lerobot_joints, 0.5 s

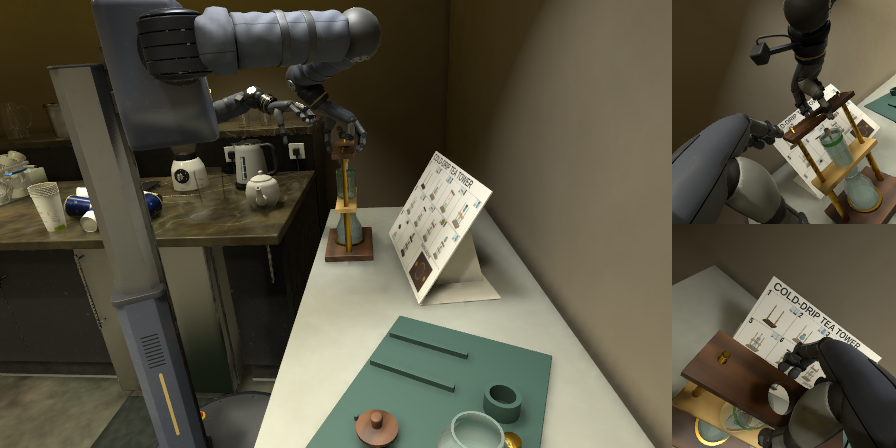R joints 91 3 -104 102 58 -98 127, 475 44 1160, 1 0 -100, 90 -44 0, 66, tips 15 6 124, 24 87 125, 6 87 125, -10 41 63, -22 40 58. L joints -17 48 20 120 108 -60 -47, 405 256 1191, 20 -52 -83, -53 65 -54, 96, tips 15 12 123, 21 -106 124, 4 -106 125, -13 -107 122, -28 -104 102. Torso joints 925. Camera 27 -992 1383, 34 86 -37, 92 -39 -7
{"right_j1.pos": 91.3, "right_j2.pos": 3.2, "right_j3.pos": -104.1, "right_j4.pos": 102.2, "right_j5.pos": 58.2, "right_j6.pos": -98.4, "right_j7.pos": 127.0, "right_grip.pos": 68, "right_thumb_x.pos": 14.8, "right_thumb_y.pos": 6.2, "right_thumb_z.pos": 124.5, "right_index_x.pos": 24.2, "right_index_y.pos": 87.0, "right_index_z.pos": 125.3, "right_middle_x.pos": 6.2, "right_middle_y.pos": 86.6, "right_middle_z.pos": 125.5, "right_ring_x.pos": -10.1, "right_ring_y.pos": 40.8, "right_ring_z.pos": 63.2, "right_little_x.pos": -21.9, "right_little_y.pos": 39.5, "right_little_z.pos": 57.9, "left_j1.pos": -17.3, "left_j2.pos": 48.2, "left_j3.pos": 19.6, "left_j4.pos": 120.3, "left_j5.pos": 108.0, "left_j6.pos": -59.5, "left_j7.pos": -47.0, "left_grip.pos": 100, "left_thumb_x.pos": 15.1, "left_thumb_y.pos": 12.0, "left_thumb_z.pos": 123.1, "left_index_x.pos": 21.1, "left_index_y.pos": -105.7, "left_index_z.pos": 124.2, "left_middle_x.pos": 4.0, "left_middle_y.pos": -106.2, "left_middle_z.pos": 125.3, "left_ring_x.pos": -12.5, "left_ring_y.pos": -106.9, "left_ring_z.pos": 121.5, "left_little_x.pos": -28.1, "left_little_y.pos": -104.4, "left_little_z.pos": 102.2, "t1.pos": 924.9}

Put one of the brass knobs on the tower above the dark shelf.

{"right_j1.pos": 95.8, "right_j2.pos": 8.9, "right_j3.pos": -101.3, "right_j4.pos": 110.2, "right_j5.pos": 62.5, "right_j6.pos": -101.6, "right_j7.pos": 128.3, "right_grip.pos": 66, "right_thumb_x.pos": 14.8, "right_thumb_y.pos": 8.3, "right_thumb_z.pos": 124.5, "right_index_x.pos": 23.7, "right_index_y.pos": 84.7, "right_index_z.pos": 125.3, "right_middle_x.pos": 6.1, "right_middle_y.pos": 84.7, "right_middle_z.pos": 125.5, "right_ring_x.pos": -10.1, "right_ring_y.pos": 40.8, "right_ring_z.pos": 65.2, "right_little_x.pos": -20.9, "right_little_y.pos": 39.4, "right_little_z.pos": 59.1, "left_j1.pos": -17.3, "left_j2.pos": 48.4, "left_j3.pos": 19.5, "left_j4.pos": 120.6, "left_j5.pos": 107.8, "left_j6.pos": -59.3, "left_j7.pos": -46.5, "left_grip.pos": 100, "left_thumb_x.pos": 15.0, "left_thumb_y.pos": 12.0, "left_thumb_z.pos": 123.1, "left_index_x.pos": 21.1, "left_index_y.pos": -105.6, "left_index_z.pos": 124.2, "left_middle_x.pos": 4.0, "left_middle_y.pos": -106.2, "left_middle_z.pos": 125.3, "left_ring_x.pos": -12.6, "left_ring_y.pos": -106.9, "left_ring_z.pos": 121.5, "left_little_x.pos": -28.2, "left_little_y.pos": -104.3, "left_little_z.pos": 102.2, "t1.pos": 924.1}
